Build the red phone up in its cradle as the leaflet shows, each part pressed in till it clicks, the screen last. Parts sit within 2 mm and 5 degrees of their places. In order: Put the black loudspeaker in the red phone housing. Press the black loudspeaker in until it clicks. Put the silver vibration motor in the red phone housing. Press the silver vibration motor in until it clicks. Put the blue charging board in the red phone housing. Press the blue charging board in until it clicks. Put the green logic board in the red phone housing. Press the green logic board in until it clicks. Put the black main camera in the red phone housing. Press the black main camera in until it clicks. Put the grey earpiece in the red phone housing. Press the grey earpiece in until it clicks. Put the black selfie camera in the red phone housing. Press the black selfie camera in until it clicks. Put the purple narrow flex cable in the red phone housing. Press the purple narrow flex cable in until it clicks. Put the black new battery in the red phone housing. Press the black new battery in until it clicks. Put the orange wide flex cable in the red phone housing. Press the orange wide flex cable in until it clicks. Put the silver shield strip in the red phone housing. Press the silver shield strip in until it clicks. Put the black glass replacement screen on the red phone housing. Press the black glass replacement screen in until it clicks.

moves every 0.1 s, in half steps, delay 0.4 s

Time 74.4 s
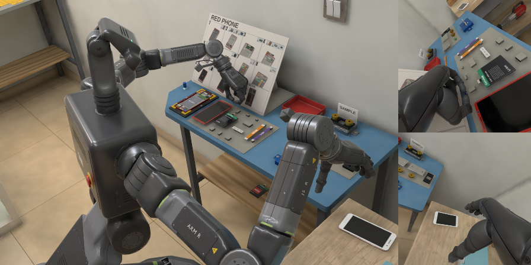C537 R559686441500600500589500546096t515488623i521606624m504606625r487607622l472604602e501683377 L502740613503600498433503574003t518466606i519442608m507456564r490457557l478459552e412691619

L437508569
L448518556
L468524535498500499500
L485524518
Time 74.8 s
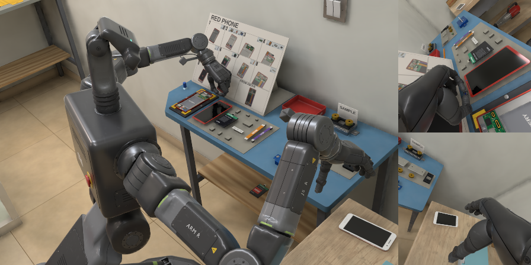C537 R559686441500600500589500546096t515488623i521606624m504606625r487607622l472604602e501683377 L488740629504600496433506574003t518466606i519442608m507456564r490457557l478459552e402690620

L494514504
hold
L498498499
hold
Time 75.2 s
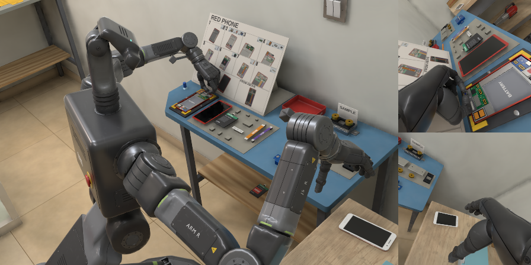C537 R559686441500600500589500546096t515488623i521606624m504606625r487607622l472604602e501683377 L480744637506600495433508574003t518466606i519442608m507456564r490457557l478459552e400691620

hold
L501502498500502500500
L501506498t500497499i500503498
Lt500499500i500501500
Lt500501500i500499500
Lt500502500i500498500
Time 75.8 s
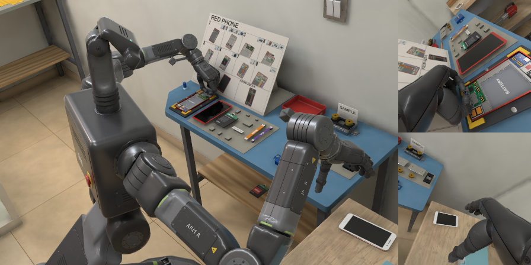C537 R559686441500600500589500546096t515488623i521606624m504606625r487607622l472604602e501683377 L480745637505600495433507574003t518466606i519442608m507456564r490457557l478459552e400691619

Lt500503500i500497500
Li500496500m500501503r500500502l500500502
Lt500501500m500501504r500502503
hold
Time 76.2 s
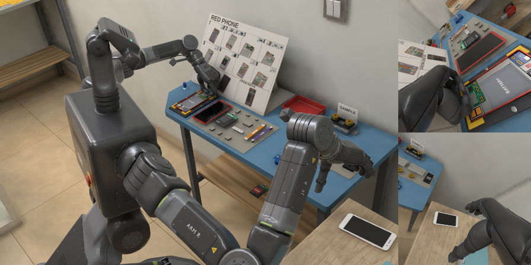C537 R559686441500600500589500546096t515488623i521606624m504606625r487607622l472604602e501683377 L480746637505600495434507575003t518467606i519441608m507456564r490457557l478459552e400692619

L501496498t500502500i499496500m500500502r500500502l500500501
L502486494498500499500t499508501i498490499m500500504r500500502l500500502
L506474489t499512501i497482499m500500505r500499503
L514474478t497514504i497483504r500500503
